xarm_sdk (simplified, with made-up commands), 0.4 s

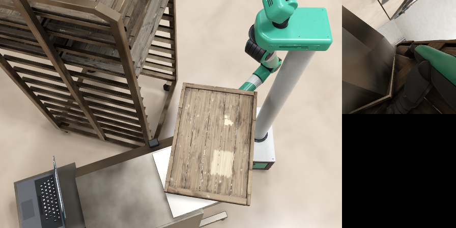R 258 347 1027, 66 64 40, -67 74 -7, 119, tips 27 -45 130, 30 160 130, 11 161 131. Camera 434 1003 2758, 5 -43 -90, -100 -4 -4
arm.set_servo_cartesian([257.6, 347.0, 1027.2, -9.7, 66.0, 33.4])
arm.set_gripper_position(850)
arm.move_thumb(26.7, -45.2, 130.0)
arm.move_index(30.0, 159.8, 130.4)
arm.move_middle(11.0, 161.3, 130.8)

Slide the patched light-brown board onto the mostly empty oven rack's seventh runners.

arm.set_servo_cartesian([259.5, 347.7, 1041.5, -7.7, 65.5, 28.6])
arm.set_gripper_position(847)
arm.move_thumb(19.5, -44.6, 129.7)
arm.move_index(30.0, 159.4, 130.5)
arm.move_middle(5.7, 159.8, 131.5)
